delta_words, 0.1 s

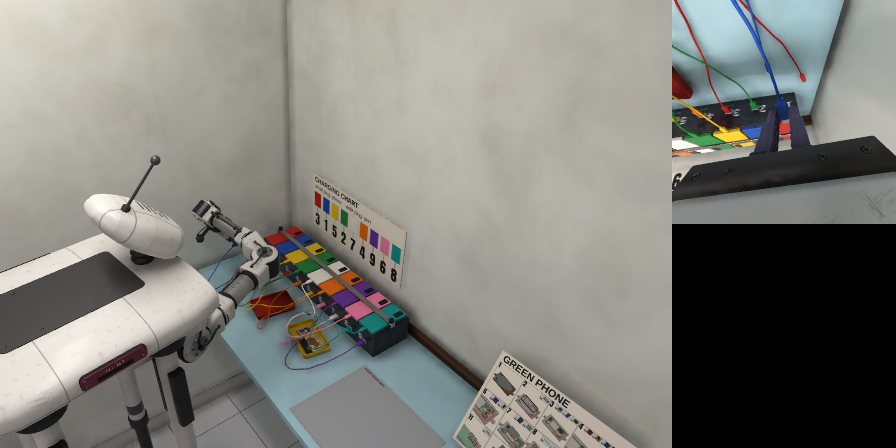R -368 1135 1685, 38 84 39, -70 -1 71, 15. Base. Camera 1297, 1 53 85, 100 -3 0

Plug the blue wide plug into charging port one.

R right 26 down 38 away 18 tipnear 2 cw 3 tipleft 2 close 15 B500500500
